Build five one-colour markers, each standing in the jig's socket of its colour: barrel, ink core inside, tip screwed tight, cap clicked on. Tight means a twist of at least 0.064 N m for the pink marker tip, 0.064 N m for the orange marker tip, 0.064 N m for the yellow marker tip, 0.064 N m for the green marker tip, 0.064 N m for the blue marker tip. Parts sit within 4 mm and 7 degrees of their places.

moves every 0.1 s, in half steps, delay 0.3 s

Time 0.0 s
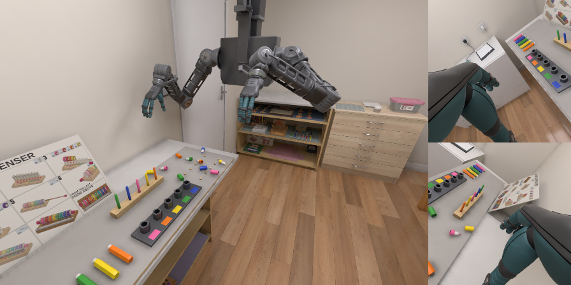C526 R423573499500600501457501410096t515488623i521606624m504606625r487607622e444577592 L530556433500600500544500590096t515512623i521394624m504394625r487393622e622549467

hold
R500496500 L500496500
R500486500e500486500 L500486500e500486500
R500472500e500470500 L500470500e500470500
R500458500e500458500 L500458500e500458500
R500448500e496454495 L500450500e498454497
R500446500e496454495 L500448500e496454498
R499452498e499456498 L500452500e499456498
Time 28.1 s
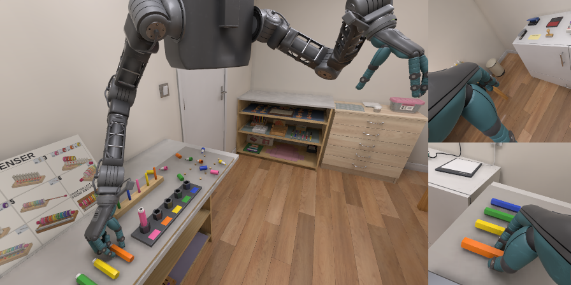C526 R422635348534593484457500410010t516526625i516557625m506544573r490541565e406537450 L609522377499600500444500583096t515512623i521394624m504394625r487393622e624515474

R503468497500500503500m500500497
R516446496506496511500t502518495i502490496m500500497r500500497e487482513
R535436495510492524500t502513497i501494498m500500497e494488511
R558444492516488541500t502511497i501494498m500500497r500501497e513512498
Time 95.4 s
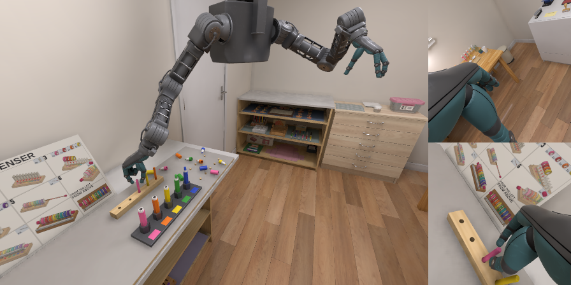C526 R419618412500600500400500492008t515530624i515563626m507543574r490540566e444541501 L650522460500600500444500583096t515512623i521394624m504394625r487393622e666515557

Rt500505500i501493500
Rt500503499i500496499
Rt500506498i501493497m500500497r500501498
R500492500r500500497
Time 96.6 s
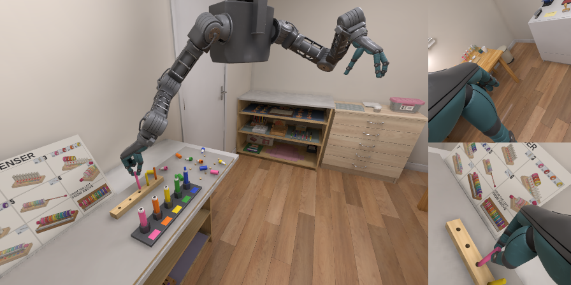C526 R420604409500600500400500492000t515536625i516556627m507543568r490541561e441538499 L650522460499600500444500583096t515512623i521394624m504394625r487393622e666515557

R550452395500502500500e532488394
R546454402
R540458411
R535472425
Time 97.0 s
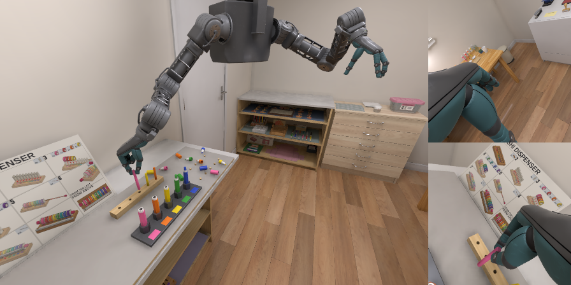C526 R429592389500600500400500493000t515536625i516555627m507544566r490542559e445537479 L650522460500600500444500583096t515512623i521394624m504394625r487393622e666514557

R528490438
R521508459
R511520477
R506520491
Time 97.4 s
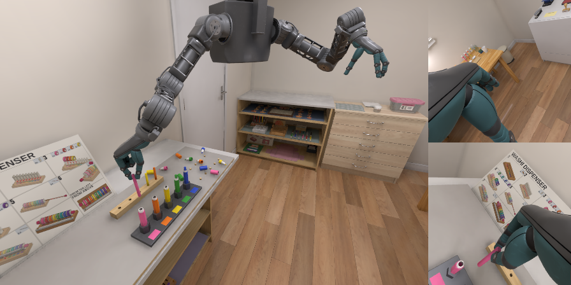C526 R437585372500600500400500493000t515536625i516555627m507544566r490542558e453533463 L650522460500600500444500583096t515512623i521394624m504394625r487393622e666514557

R501512499
hold
hold
hold
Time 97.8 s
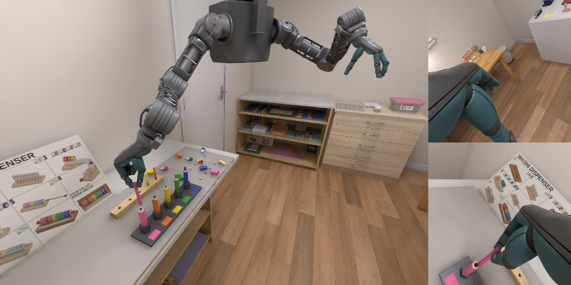C526 R439588367500600500400500493000t515536625i516555627m507544566r490542558e456533460 L650522460500600500444500583096t515512623i521394624m504394625r487393622e666514557

hold
R501504501499500504500
R503506500497500506500
R504506501497500506500
R501504501497500506500
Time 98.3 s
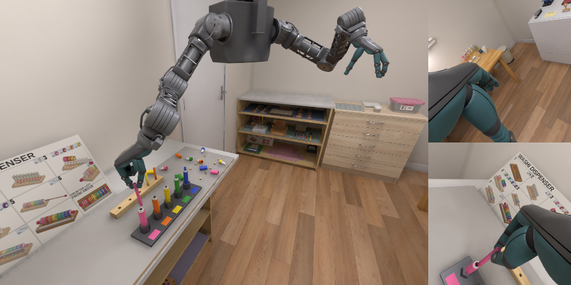C526 R439589367499600500400499493000t515536625i516555627m507544566r490542558e456533460 L650522460499600500444500583096t515512623i521394624m504394625r487393622e666514557

R501504501497500506500
R500508503499500504500
R499510501t502508498
R496512501
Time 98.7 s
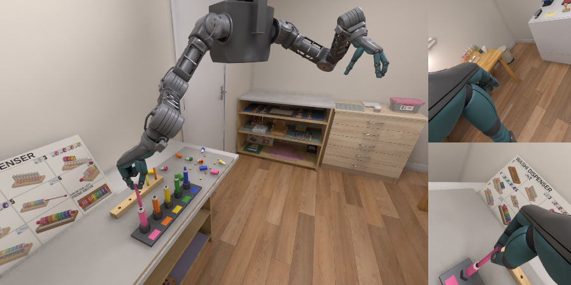C526 R440590368495600498400495493000t515536625i516555627m507544566r490542558e456534461 L650522460500600500444500583096t515512623i521394624m504394625r487393622e666514557

R494510503
R497510503
R499512501
R500500500
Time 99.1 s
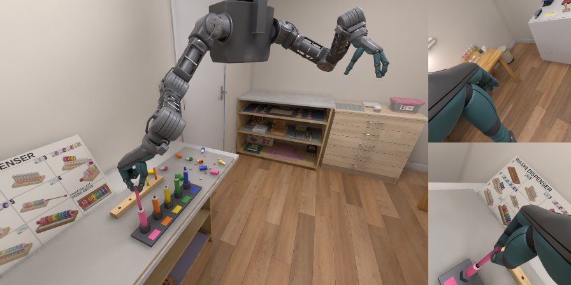C526 R439592368494600497400494493000t516536625i516555627m507544566r490542558e457534461 L650522460500600500444500583096t515512623i521394624m504394625r487393622e666514557

hold
hold
hold
hold
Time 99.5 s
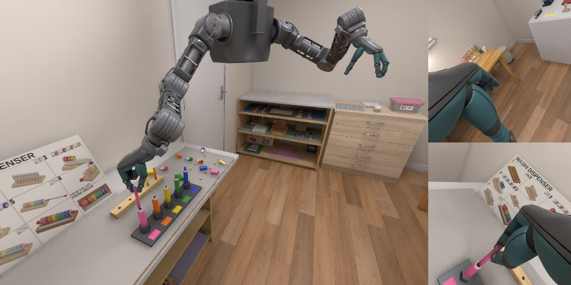C526 R439592368494600497400494493000t516536625i516555626m507544566r490542558e457534461 L650522460500600500444500583096t515512623i521394624m504394625r487393622e666515557

hold
R500488500
R500480500
R499484499
R500494500
hold
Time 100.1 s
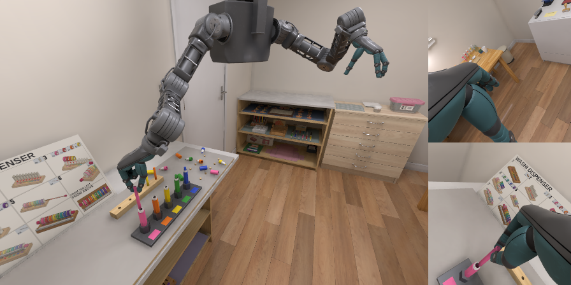C526 R439591368494600497400494493000t516536625i516555626m507544566r490542558e456534462 L650522460500600500444500583096t515512623i521394624m504394625r487393622e666514557

hold
hold
R501502499499500499500
R504502499496500499500
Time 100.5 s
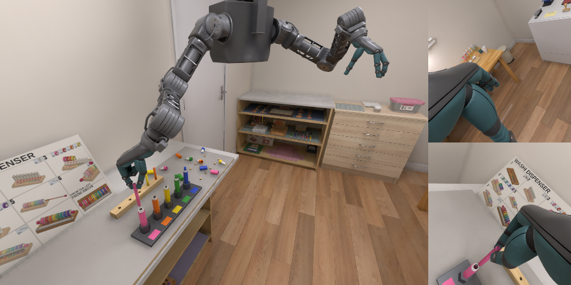C526 R439590368494600497400494493000t516536625i516555626m507544566r490542558e456534462 L650522460500600500444500583096t515512623i521394624m504394625r487393622e666514557

R504502499494500497500
R503504500496500496500
R501506501497500497500
R501508501
R499508501499500499500
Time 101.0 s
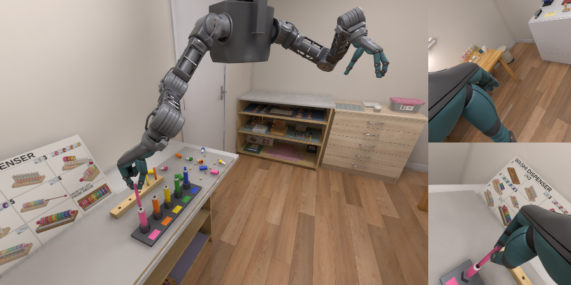C526 R439590368496600494400496493000t516536625i516555626m507544566r490542558e456535463 L650522460500600500444500583096t515512623i521394624m504394625r487393622e666514557

R497508500
R496510501
R497510503
R499510501
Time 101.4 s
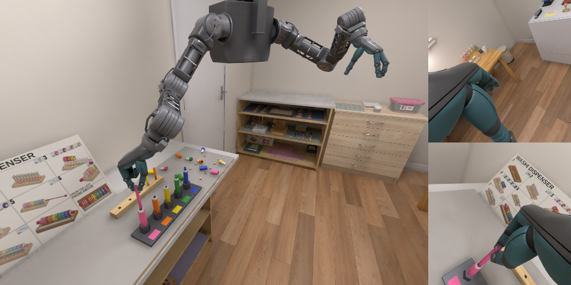C526 R439592368497600493400497493000t516536625i516555626m507544566r490542558e456535463 L650522460499600500444500583096t515512623i521394624m504394625r487393622e666514557

R500510500
R501506499t500507498
hold
hold
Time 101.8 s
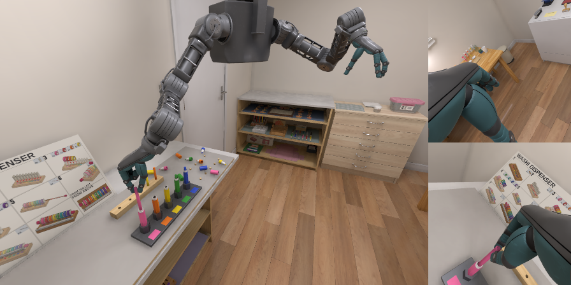C526 R439594368497600494400497494000t516536625i516555626m507544566r490542558e456536463 L650522460500600500444500583096t515512623i521394624m504394625r487393622e666514557

R500518500
R500538500
R501558501
R501564499
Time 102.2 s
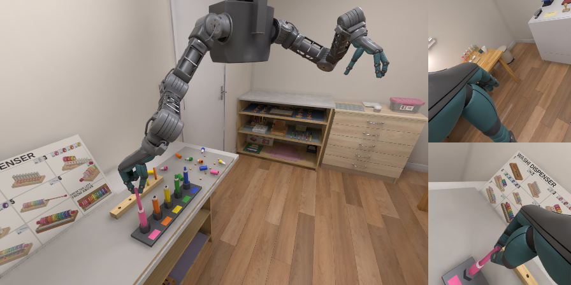C526 R439595368497600493400497493000t515536625i516555626m507544566r490542558e457536463 L650522460499600500444500583096t515512623i521394624m504394625r487393622e666514557

R500556500
R500538500
R500518500
hold
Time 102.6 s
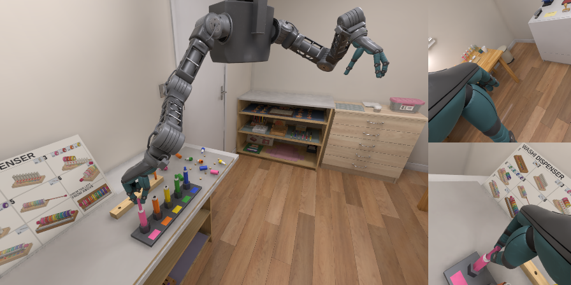C526 R439607368497600494400497493000t515536625i516555626m507544566r490542558e461537462 L650522460500600500444500583096t515512623i521394624m504394625r487393622e666515557

hold
hold
R500500500500498500500t500504499i501496499
R500500500500496500500t499500500i500499500
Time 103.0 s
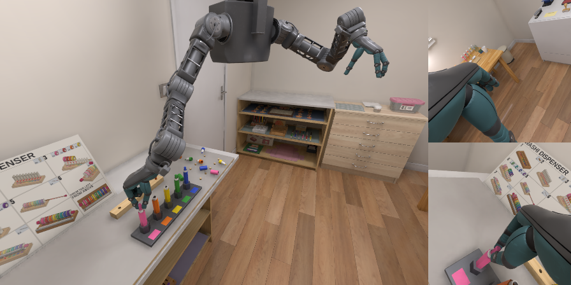C526 R439609368497600494400497493000t515536625i516555626m507544566r490542558e462537461 L650522460500600500444500583096t515512623i521394624m504394625r487393622e666514557

R500500500499494501500t500498500i500502500
R499498501t500496500i499504500
R499488507500498500500t501490499i499512498m500500502r500499502
R499472513t500489499i498516498m500499505r500499504
R492466540501500499500t500495500i499509498m500500506r500499505
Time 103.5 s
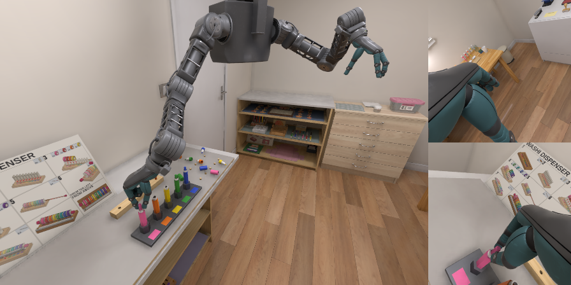C526 R439609368497600493401496490001t515534625i516556627m507544566r490542558e461538462 L650522460500600500444500583096t515512623i521394624m504394625r487393622e666514557

R484470571504500499500t500501500i500502500m499500505r500499505e443506570
R474480606504502499500t500503500e433506597
R470488625506502497500e436502614
R466494638506502497500m500500501r500500501e443498624
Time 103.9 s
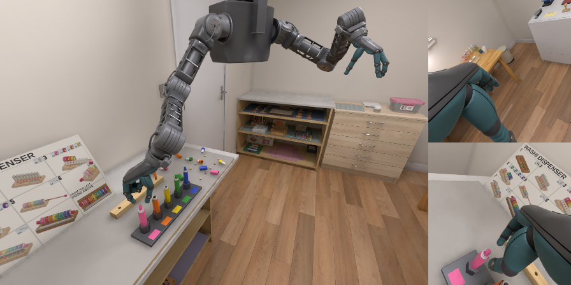C526 R438604374497600493401497490016t515525625i515569625m507544571r490541563e454539471 L650522460499600500444500583096t515512623i521394624m504394625r487393622e666515557

R466496638507502499500
R466496629
R470496616504502499500
R475504596504502499500e484482588
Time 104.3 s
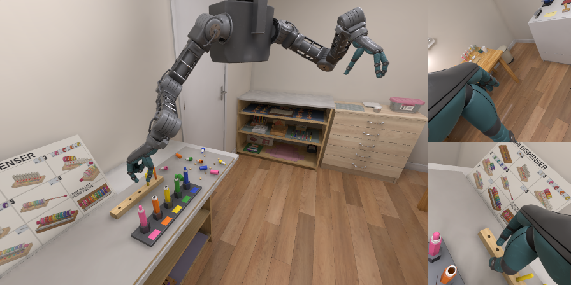C526 R432601399499600496400498491013t515527624i515567626m506544573r490540566e442539496 L650522460499600500444500583096t515512623i521394624m504394625r487393622e666515557

R482514575e489484565
R489524545
R495528523
R499520507
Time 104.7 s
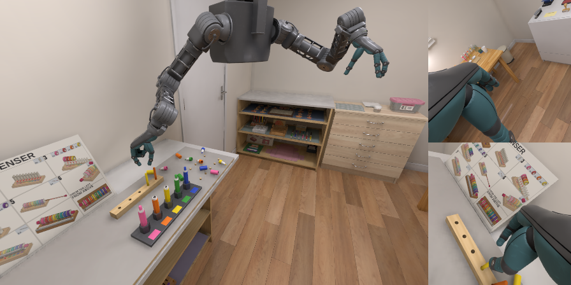C526 R426601422499600499400499492013t515527624i515567626m506544574r490540566e438535515 L650522460499600500444500583096t515512623i521394624m504394625r487393622e666515557

hold
hold
hold
R499514493501500499500
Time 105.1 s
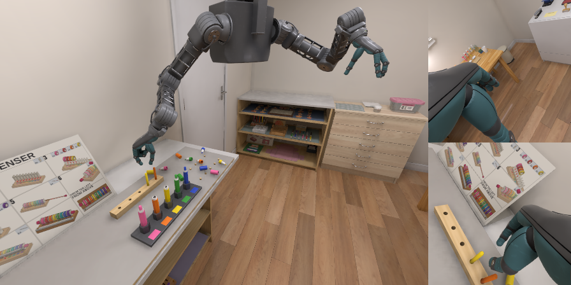C526 R425605427499600500400499492013t515527624i515567626m506544574r490540566e439536517 L650522460500600500444500583096t515512623i521394624m504394625r487393622e666515557

R496530484
R494546483
R494552483
R497548492e510510479
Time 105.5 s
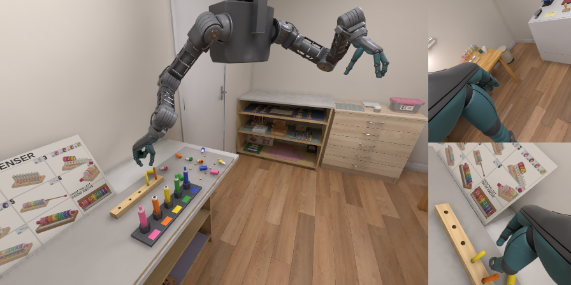C526 R425608425500600500400500492013t515527624i515567626m506544574r490540566e440537515 L650522460500600500444500583096t515512623i521394624m504394625r487393622e666515557

R500532494e506504486
R500516500
hold
hold
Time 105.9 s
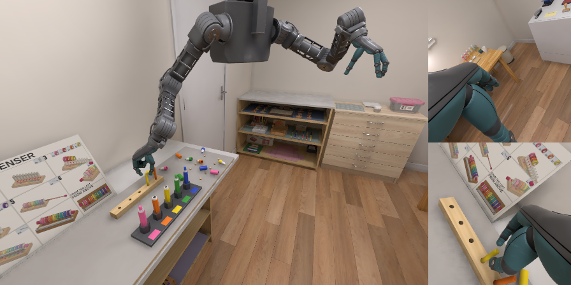C526 R424617423500600500400500492013t515527624i515567626m506544574r490540566e442539511 L650522460500600500444500583096t515512623i521394624m504394625r487393622e666514557

hold
Rt500505500i500494500
hold
Ri501493500
Rt500504500i501493500
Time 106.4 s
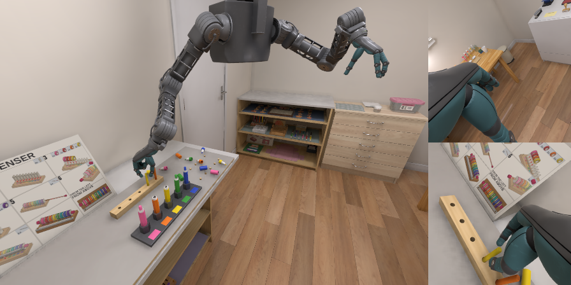C526 R424618423500600500400500492011t515528624i515566626m506544574r490540566e442539511 L650522460500600500444500583096t515512623i521394624m504394625r487393622e666514557

Rt500504500i501493500
Rt500504500i501493499
Rt500501500
Rt500505498i501494498m500500499r500500499
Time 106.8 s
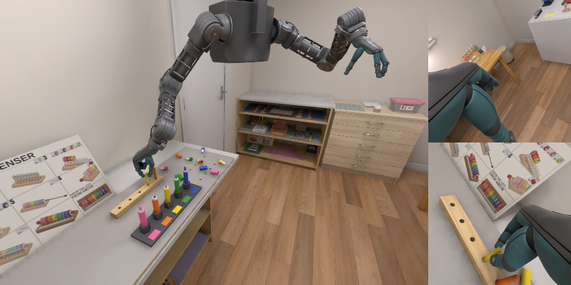C526 R424618423500600500400500492002t515534625i516557626m506544574r490540566e442539511 L650522460500600500444500583096t515512623i521394624m504394625r487393622e666514557

R500498500t500507498i500494498m500500497r500500497
R500484500t501508498i501493498
R500464500m500500497r500500497
R501438496m500500497r500500497
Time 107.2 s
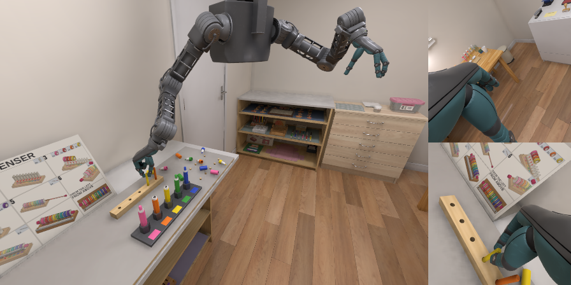C526 R424618423500600500400500492000t515534624i516555626m506544573r490540565e442539511 L650522460500600500444500583096t515512623i521394624m504394625r487393622e666514557

R511418489500496500500t500506498m500500497e479482504
R534414466500488500500e479484485
R559424443500478500500m500500498r500501498e484490462
R577434424501472499500e492496442
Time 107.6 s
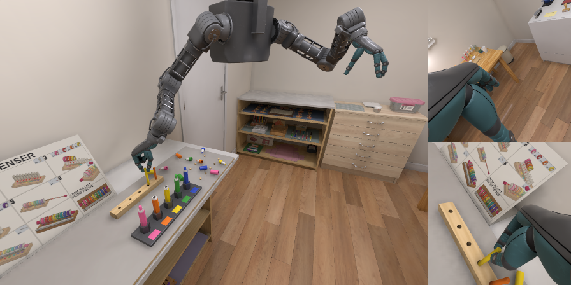C526 R425607422500600500400500492000t515535624i517555626m506544569r490540561e439537513 L650522460500600500444500583096t515512623i521394624m504394625r487393622e666514557

R580440421501470499500e495496434
R574446427500472500500e501496434
R569454436500476500500e504496436
R557470444500482500500e508498443
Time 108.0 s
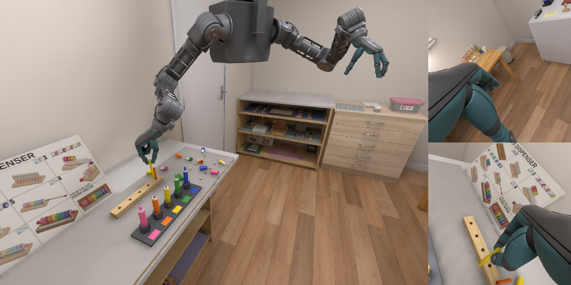C526 R439592409500600500403500474000t515535624i517555626m506544567r490541559e437535502 L650522460500600500444500583096t515512623i521394624m504394625r487393622e666514557

R546486453500488500500e511502452
R529508473499492499500
R515520487
R504520499
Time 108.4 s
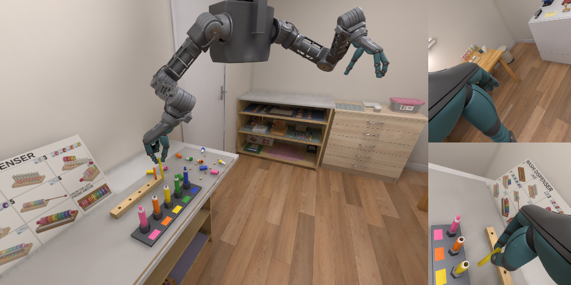C526 R451586397500600501408500461000t515535624i517555626m506544567r490541559e439535491 L650522460500600500444500583096t515512623i521394624m504394625r487393622e666514557

R501508499500500500500
Rt502506499
hold
hold
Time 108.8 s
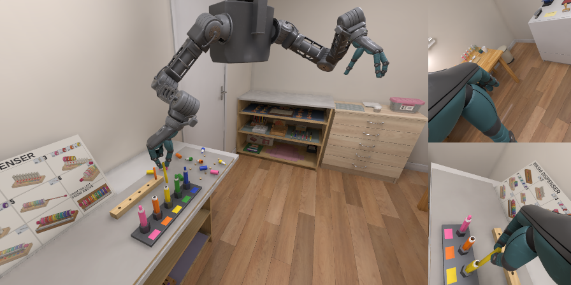C526 R453589395500600500409500459000t515535624i517555626m506544567r490541559e440536489 L650522460500600500444500583096t515512623i521394624m504394625r487393622e666515557

R500502500499500501500
R501504499497500503500
R501506499497500503500
R501506499497500503500
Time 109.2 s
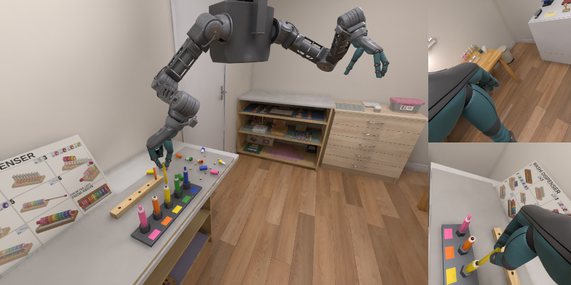C526 R453589395500600500409500459000t516534625i517555626m506544567r490541559e440536489 L650522460500600500444500583096t515512623i521394624m504394625r487393622e666515557

R499508499497500503500
R497508500
R497510500t500507498
R496510501
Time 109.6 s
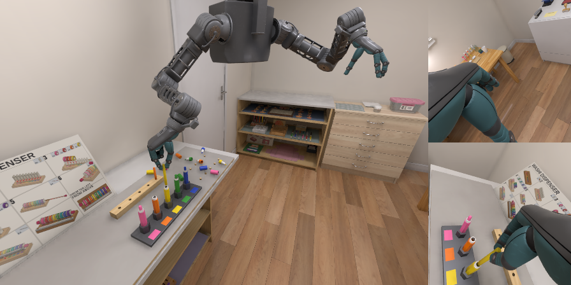C526 R453590395498600498409497459000t516534625i517555626m506544567r490541559e440536489 L650522460500600500444500583096t515512623i521394624m504394625r487393622e666515557

R496510501
R496510501
R500510500
R501510499
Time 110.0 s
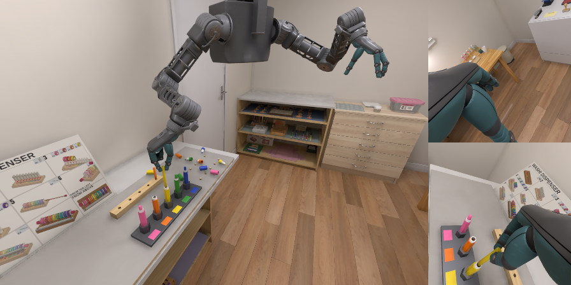C526 R452592395497600498409497459000t516535625i517555626m506544567r490541559e440536490 L650522460500600500444500583096t515512623i521394624m504394625r487393622e666515557

R501506499
R500502500
hold
hold
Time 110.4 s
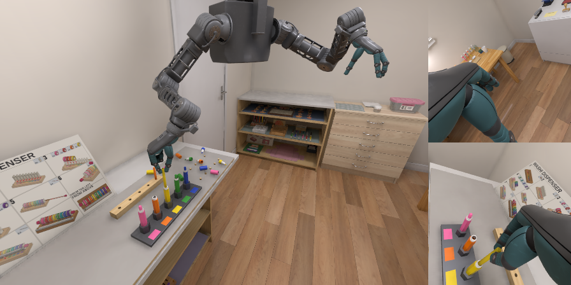C526 R452594395497600498409497459000t516535625i517555626m506544567r490541559e441537490 L650522460500600500444500583096t515512623i521394624m504394625r487393622e666515557

R500518500499502501500
R501538501
R501560501e511508497
R500566500
R499556499
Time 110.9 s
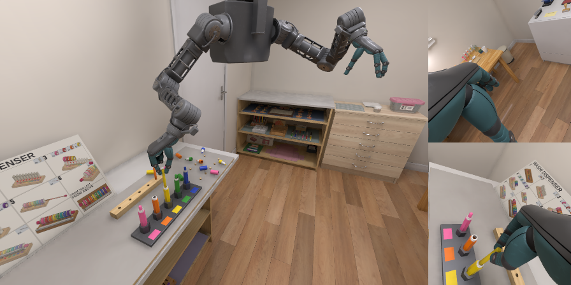C526 R452598395497600497408496460000t516535625i517555626m506544567r490541559e442538490 L650522460500600500444500583096t515512623i521394624m504394625r487393622e666515557

R501540501
R500520500
hold
hold
